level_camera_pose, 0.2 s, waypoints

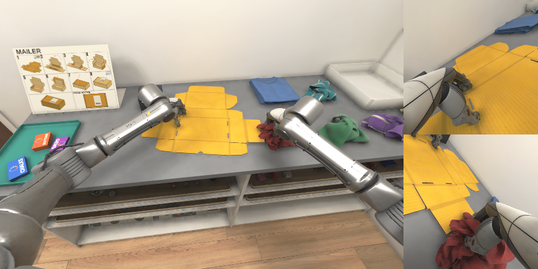R 303 554 549, 17 98 7, -30 -2 96, 7, tips 17 41 132, 24 64 134, 6 63 134, -11 62 132. L -100 570 650, 21 98 -1, -16 2 -99, 65, tips 13 -19 134, 25 -101 136, 6 -101 135, -11 -102 131. Base. Head 9 46. Camera 590, 0 72 69, 100 0 0
R576638387517598507470498596007t500500500i500500500m500500500r500500500 L475643413521598499484502401065t500500500i500500500m500500500r500500500 B500500500 E500500

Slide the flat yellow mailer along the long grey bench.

R576639387518598507471498596000t500504499i500497499m500500499r500499500 L472646410521598498482501402084t497517500m500499500
